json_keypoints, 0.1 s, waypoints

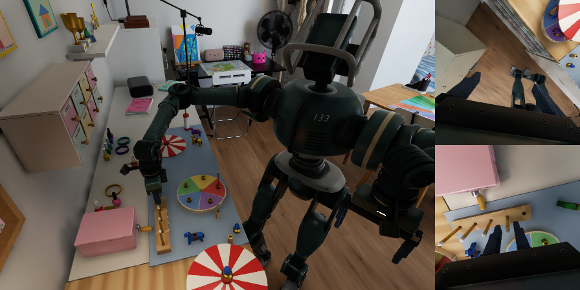R 537 -274 103, -1 0 -100, -50 -87 1, 26. L 344 303 268, 0 0 -100, 0 -100 0, 110. Base. Camera 795 296 744, -57 -58 -58, -71 70 -1
{"right": {"points": [538.2, -273.5, 222.8, 548.0, -254.2, 102.6, 525.0, -294.0, 103.1]}, "left": {"points": [344.0, 303.2, 388.1, 344.1, 238.2, 268.1, 344.1, 368.2, 268.1]}, "base": [0.0, 0.0, 0.000]}

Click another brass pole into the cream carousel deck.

{"right": {"points": [536.4, -274.3, 203.7, 548.0, -254.5, 83.7, 525.1, -294.2, 83.7]}, "left": {"points": [344.0, 303.3, 388.3, 344.1, 238.3, 268.3, 344.1, 368.3, 268.2]}, "base": [-0.1, -0.2, -0.001]}
